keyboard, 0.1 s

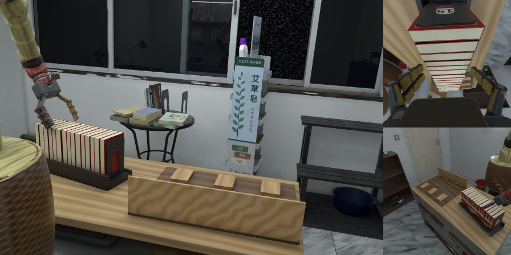R -489 391 1360, 50 83 -25, 45 0 89, 124. Base. Camera 588, 1 27 96, 100 -5 0

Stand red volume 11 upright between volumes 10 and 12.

> r6 s1
